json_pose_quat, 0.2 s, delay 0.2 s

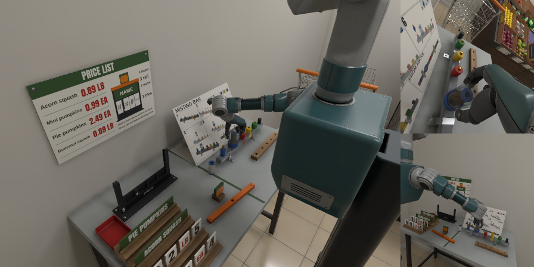R 469 -394 126, 0 -1 -100, -35 -93 1, 56, tips 15 11 125, 24 82 125, 6 82 126, -10 40 66, -22 39 60. Base. Camera -9 523 833, 49 -66 -57, -80 -60 0
{"arm": {"position": [0.469, -0.394, 0.126], "rotation": [0.004, 0.984, -0.180, -0.001], "gripper": 0.056, "thumb": [0.015, 0.011, 0.125], "index": [0.024, 0.082, 0.125], "middle": [0.006, 0.082, 0.126], "ring": [-0.010, 0.040, 0.066], "little": [-0.022, 0.039, 0.060]}, "base": [0.000, 0.000, 0.000]}

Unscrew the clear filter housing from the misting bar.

{"arm": {"position": [0.470, -0.394, 0.126], "rotation": [0.004, 0.984, -0.179, -0.003], "gripper": 0.047, "thumb": [0.015, 0.015, 0.125], "index": [0.024, 0.077, 0.125], "middle": [0.006, 0.076, 0.126], "little": [-0.021, 0.039, 0.060]}}
